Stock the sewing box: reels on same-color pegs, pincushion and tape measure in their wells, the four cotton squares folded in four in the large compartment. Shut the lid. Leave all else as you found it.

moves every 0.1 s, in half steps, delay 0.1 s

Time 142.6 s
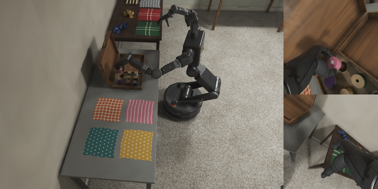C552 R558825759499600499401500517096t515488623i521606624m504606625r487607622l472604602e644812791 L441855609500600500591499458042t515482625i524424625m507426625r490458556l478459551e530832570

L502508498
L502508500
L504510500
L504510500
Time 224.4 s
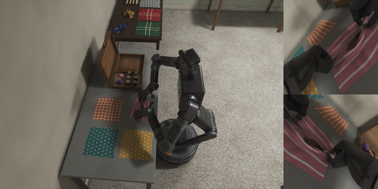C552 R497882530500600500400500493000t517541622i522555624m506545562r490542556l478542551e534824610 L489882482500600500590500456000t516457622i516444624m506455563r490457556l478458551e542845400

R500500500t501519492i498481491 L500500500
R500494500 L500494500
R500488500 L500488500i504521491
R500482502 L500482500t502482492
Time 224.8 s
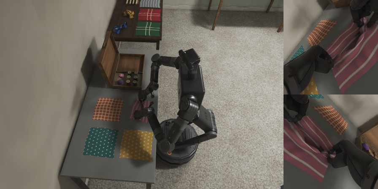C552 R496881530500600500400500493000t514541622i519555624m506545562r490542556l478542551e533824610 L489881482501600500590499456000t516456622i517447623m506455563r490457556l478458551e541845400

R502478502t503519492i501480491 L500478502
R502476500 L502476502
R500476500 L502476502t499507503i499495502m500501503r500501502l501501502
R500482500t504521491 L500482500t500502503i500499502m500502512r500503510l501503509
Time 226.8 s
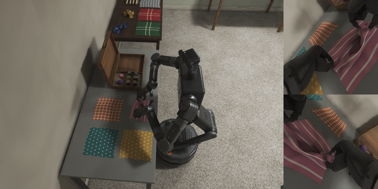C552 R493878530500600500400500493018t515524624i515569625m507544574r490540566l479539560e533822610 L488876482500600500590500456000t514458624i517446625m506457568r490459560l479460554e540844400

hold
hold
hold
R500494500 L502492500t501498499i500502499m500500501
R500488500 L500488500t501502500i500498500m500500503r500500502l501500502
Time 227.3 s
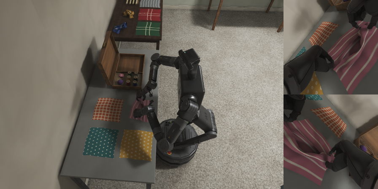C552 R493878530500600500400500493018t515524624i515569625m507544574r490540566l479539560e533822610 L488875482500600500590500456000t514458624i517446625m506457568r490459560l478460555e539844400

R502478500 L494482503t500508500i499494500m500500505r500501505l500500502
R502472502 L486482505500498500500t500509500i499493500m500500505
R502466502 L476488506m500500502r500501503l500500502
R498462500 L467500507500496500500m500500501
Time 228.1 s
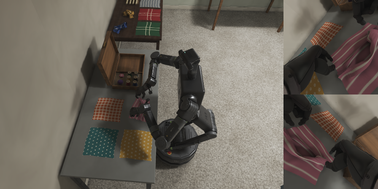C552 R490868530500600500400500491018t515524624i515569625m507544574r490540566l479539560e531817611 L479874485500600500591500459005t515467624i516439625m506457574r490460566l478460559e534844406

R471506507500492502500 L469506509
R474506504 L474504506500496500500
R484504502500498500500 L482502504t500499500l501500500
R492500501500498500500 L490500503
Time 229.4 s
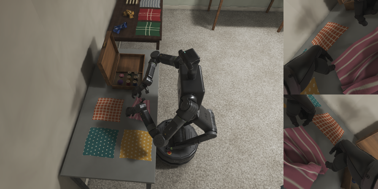C552 R482870532497600500401497487018t515524624i515569625m507544574r490540566l479539560e532817612 L471876487497600501593503462004t515467625i515439625m506457574r490460566l479461560e532845409

R490508503497498512500 L498500504505500510500
R488508503497500512500 L498502504505500512500
R488508503497500512500 L498502504505500512500
R488510503499500514500 L499502506503500512500
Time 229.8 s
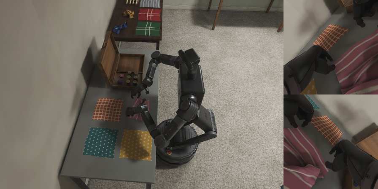C552 R479873533488599498402488486018t515524624i515569625m507544574r490540566l479539560e533819612 L470877488490599505592511463004t515467625i515439625m506457574r490460566l479461560e535847409

R488510505499500514500 L499500506503500512500
R494516503499500510500 L501502506505500510500
R500522502499500508500 L498504504505500510500
R506522501 L498508502503500508500
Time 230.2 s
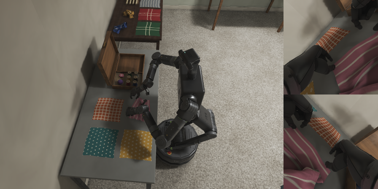C552 R477875533481598498403481486018t515524624i515569625m507544574r490540566l479539560e536822613 L469877489483598507591518463004t515467625i515439625m506457574r490460566l479461560e537848408

R508518501e504506502 L500512502
R506512499 L502510500
R504508500 L502508500
hold
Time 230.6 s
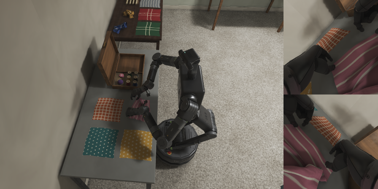C552 R478879533479598497403479486018t515524624i515569625m507544574r490540566l479539560e536824613 L468880490481598508591521463004t515467625i515439625m506457574r490460566l479461560e538850408

R504500500
hold
hold
hold
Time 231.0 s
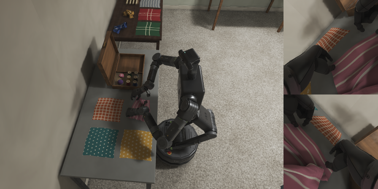C552 R478880533480598497403479486018t515524624i515569625m507544574r490540566l479539560e536824613 L468880490481598508591521463004t515467625i515439625m506457574r490460566l479461560e538850408

hold
R500500500
L502500500
R502502500
R502502500 L500502500
R502502500
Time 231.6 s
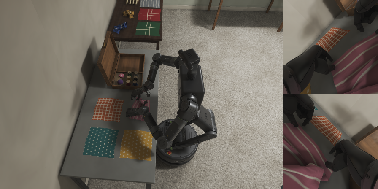C552 R478880533480598497403479486018t515524624i515569625m507544574r490540566l479539560e536824613 L468880490481598508591521463004t515467625i515439625m506457574r490460566l479461560e539850408

R502502500 L502500500
L502500500
R496502500t500500501 L498502500
R486502499t500500501 L492502499
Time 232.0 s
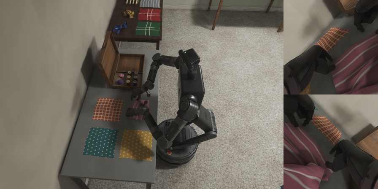C552 R478880533480598497403479486017t515524624i515569625m507544574r490540566l479539560e536824613 L468881490481598508591521463004t515467624i515439625m506457574r490460566l479461560e539850409

R476502500 L486502499
R474502502 L482502500i500501500
R474502502 L482502500
R474502500 L484500498
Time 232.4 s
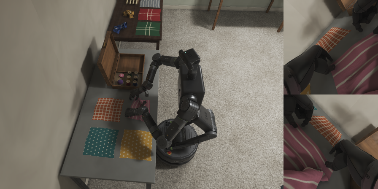C552 R473880533480598497403480486017t515525625i515569625m507544574r490540566l479539560e535824611 L465881490481598508591521463004t515466624i515439625m506457574r490460566l479461560e537849410

R472502501 L484500498
R472502503 L482500500
R474500502t500499500 L482500500
R474500502 L484500500
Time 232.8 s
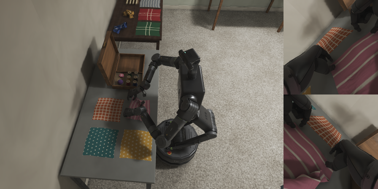C552 R467880534480598497403480486017t515524625i515569625m507544574r490540566l479539560e533823610 L462881490481598508591521463003t515466624i516440625m506457574r490460566l479461560e536849411

R474500500 L484500500
R474502500 L484500500
R476502500 L484500500
R476502502 L484500500
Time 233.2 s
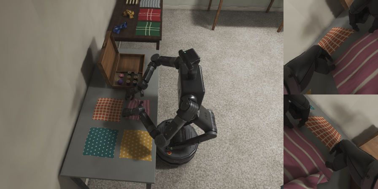C552 R463880534480598497403480486017t515524624i515569625m507544574r490540566l479539560e532823608 L459881490481598508591521463003t515466624i516440625m506457574r490460566l479461560e534848412

R474500502 L484500500t500501500
R474500502 L484500500
R474502500 L484500500
R474500500 L486500499
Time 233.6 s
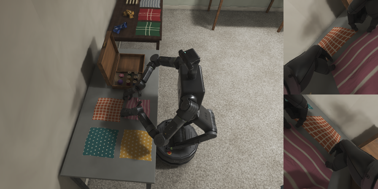C552 R458880534480598497403480486017t515524624i515569625m507544574r490540566l479539560e530823606 L455881490481598508591521463004t515467624i516440625m506457574r490460566l479461560e532848413

R474500502 L486498499t499500500
R474500502 L484500500
R480500500 L488500499
hold
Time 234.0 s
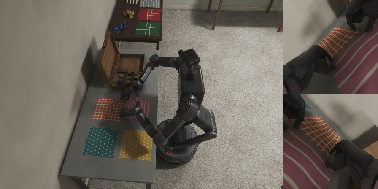C552 R452880534480598497403480486017t515524624i515569625m507544574r490540566l479539560e528822605 L452881490481598508591521463004t515467624i516440625m506457574r490460566l479461560e531847414

hold
L500500500
hold
Rt500496499i500503500 L500498500t499504500i499497500
R502498502t500489499i500509500 L500496500t499511500i499491500
R502494502t500481499i500514500 L502492500t500518500i500486500
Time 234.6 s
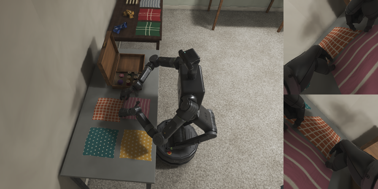C552 R452880534480598497403479486019t515523624i515571625m507544574r490540566l479539560e528822604 L452881490481598508591521463006t515468624i515438625m506457575r490460566l479461560e531847414

R502486500t501475499i500517500 L502488500t500525499i500483500
R502480500t501472498i500517500 L504482498t500528498i500482500
R504474500t500479499i500514501 L504476500t500520499i500483500
R508472499t499493501i500512500 L506474499t500512500i500483500
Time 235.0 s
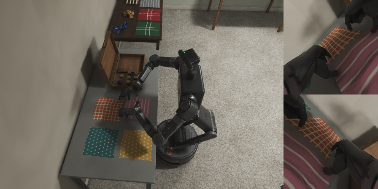C552 R452878534480598497403480486060t516494623i515592625m507544574r490540566l479539560e528821605 L452878489481598508591521463045t515497623i515417626m506457575r490460566l479461560e530846413

R514478499500500498500 L510478501500498498500t500508501i500484499
R520486500t500504501 L516486498
R524494502500502496500 L522490500500498496500
R526498502500502496500 L524496498498498496500i500499500
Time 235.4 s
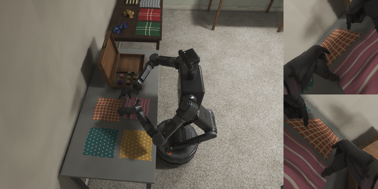C552 R455874534481598497403480486067t515491624i515601625m507544574r490540566l479539560e529820607 L454875489482598507591520464065t515508624i515399625m506457575r490460566l479461560e530846413

R526498500501500494500e501492506 L524498498498498496500
R526498500502500496500e501492506 L522500498497498494500
R526498500502500496500 L522498498
R528500499500502496500 L522496498500498496500
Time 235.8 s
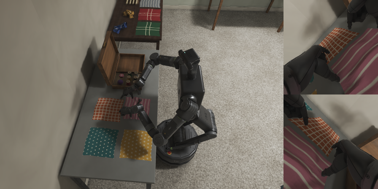C552 R460874534484599498402484487066t515492624i515601625m507544574r490540566l479539560e530819608 L459875489485599506592516465066t515508624i515398625m506457575r490460566l479461560e531846412

R526498500499502494500 L524498498498496496500
R526498502 L524498498497496494500
R526498502502500496500 L524498498
R526500502502500496500 L522498498500498496500
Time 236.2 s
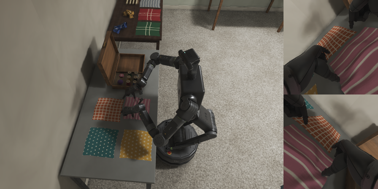C552 R466874534487599498402487488066t515492624i515601625m507544574r490540566l479539560e531819610 L464875488488599504594513467066t515508624i515398625m506457575r490460566l479461560e532847411

R526498500501500494500 L522498498500498496500
R526498500 L524498498497498494500
R526498500500500496500 L524498498497498494500
R526500502499502494500 L522498500497498494500
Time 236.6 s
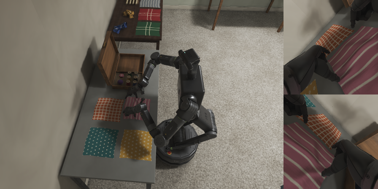C552 R471874534490599499401490488066t515492624i515601625m507544574r490540566l479539560e532819611 L468875488491600503594509468066t515508624i515398625m506457575r490460566l479461560e533847411

R526498502501502494500 L522498500
R526498500502500496500 L524498500500498496500
R526498500502500496500e502494504 L524498498500496496500
R526498500500500496500e503494506 L524498498497496494500
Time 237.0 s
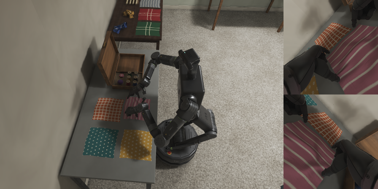C552 R476875535494600499401494489066t515492624i515601625m507544574r490540566l479539560e533819612 L473875488494600502595506470066t515508624i515398625m506457575r490460566l479461560e534848411

R526498500500502496500 L522498498
R528500499499502494500 L524498498498498496500
R526498502 L522498498498498496500e500496496
R524500500502500496500 L522504498497498494500
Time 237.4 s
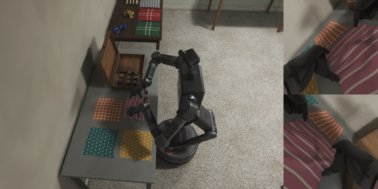C552 R481875535497600499401497490066t515492624i515601625m507544574r490540566l479539560e534819613 L477875487497600501596503472066t515508624i515398625m506457575r490460566l479461560e535848410

R520510500502500496500 L518510498
R516516498 L514516499
R510518501 L508518499500500498500
R506516499 L502516500
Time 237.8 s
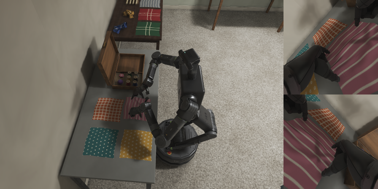C552 R485877535499600500401499490066t515492624i515601625m507544574r490540566l479539560e535821613 L480877487499600500596501472066t515508624i515398625m506457575r490460566l479461560e536849410

R502512500 L500510500
R500508500 L500506500
L502502500
R502500500
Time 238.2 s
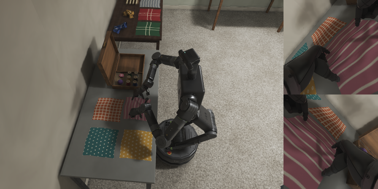C552 R485880535499600500401499490066t515492624i515601625m507544574r490540566l479539560e535822613 L480880487500600500596500472066t515508624i515398625m506457575r490460566l479461560e537849410

hold
hold
R504500496 L502500498
R503506490 L502506496
R503508488 L504508496
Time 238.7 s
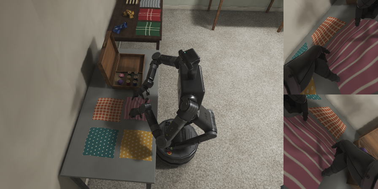C552 R485880534499600499401499490066t515492624i515601625m507544574r490540566l479539560e535822612 L480880486500600500596500472066t515508624i515398625m506457575r490460566l479461560e537849409

R503508492 L504508498
R502506498 L502504500
R502504500 L500502500
R502504500 L500502500
